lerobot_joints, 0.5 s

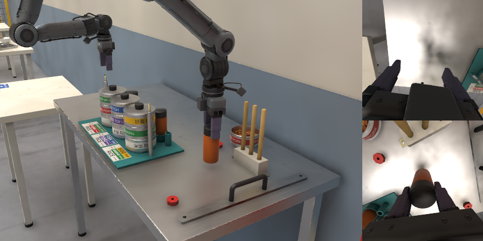R joints 45 73 -82 85 -53 -9 -72, 358 -528 130, 0 -1 -100, -19 -98 1, 51. L joints -29 -5 10 128 4 -99 -15, 256 295 179, 0 0 -100, 0 -100 0, 94. Torso joints 682. Base. Camera -196 -1390 583, 42 82 -38, 89 -46 0
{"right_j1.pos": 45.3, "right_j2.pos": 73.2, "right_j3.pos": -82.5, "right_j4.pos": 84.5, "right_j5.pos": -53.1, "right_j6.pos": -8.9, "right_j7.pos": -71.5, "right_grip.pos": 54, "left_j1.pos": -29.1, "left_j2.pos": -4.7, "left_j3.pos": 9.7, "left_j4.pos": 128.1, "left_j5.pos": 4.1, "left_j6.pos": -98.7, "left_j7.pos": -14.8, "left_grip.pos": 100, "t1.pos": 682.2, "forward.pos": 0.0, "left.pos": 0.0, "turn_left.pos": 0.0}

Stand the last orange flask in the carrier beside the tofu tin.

{"right_j1.pos": 50.1, "right_j2.pos": 65.1, "right_j3.pos": -79.6, "right_j4.pos": 91.8, "right_j5.pos": -63.9, "right_j6.pos": -17.0, "right_j7.pos": -61.2, "right_grip.pos": 43, "left_j1.pos": -29.1, "left_j2.pos": -4.7, "left_j3.pos": 9.6, "left_j4.pos": 128.1, "left_j5.pos": 4.1, "left_j6.pos": -98.7, "left_j7.pos": -14.7, "left_grip.pos": 100, "t1.pos": 682.3, "forward.pos": -0.2, "left.pos": 0.1, "turn_left.pos": 0.0}
